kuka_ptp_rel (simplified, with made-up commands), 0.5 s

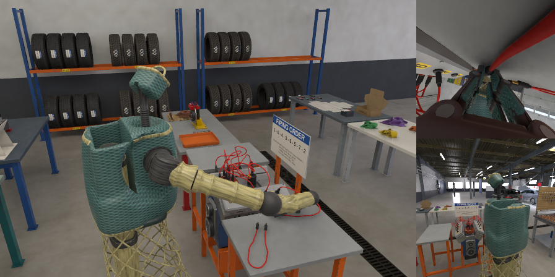R joints 69 32 89 54 131 111 -128, 744 -217 30, -79 42 -45, -47 -88 0, 15. Torso joints 829. Base. Camera -278 -1453 1128, 39 84 -37, 91 -42 -1

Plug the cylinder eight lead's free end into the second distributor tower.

PTP_REL {A1 1.95, A2 2.30, A3 0.43, A4 5.16, A5 0.31, A6 -1.30, A7 3.14}
GRIP(0.0)
